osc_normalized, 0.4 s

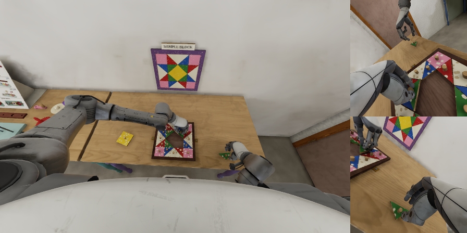R 323 -307 866, 0 -1 -100, 100 -1 0, 27, tips 15 29 134, 26 72 136, 6 72 135, -11 44 71. L 463 -24 845, 0 0 -100, 4 100 0, 4, tips 17 -39 134, 26 -60 136, 7 -59 135, -11 -46 62. Base. Head 2 57. Camera 123 1 1558, 54 2 -84, 4 -100 0

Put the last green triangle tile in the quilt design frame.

[0.006, 0.003, -0.049, 0.000, 0.000, 0.000, 0.47, 0.000, 0.000, 0.000, 0.000, 0.000, 0.000, 0.000, 0.000, 0.000, 0.000, 0.000, 0.000, -0.003, -0.002, -0.017, 0.013, 0.029, -0.042, 0.99, -0.007, -0.005, 0.000, 0.000, 0.000, 0.000, 0.000, 0.000, 0.000, 0.000, 0.000, 0.000, 0.000, 0.000, 0.000, 0.000, 0.000]
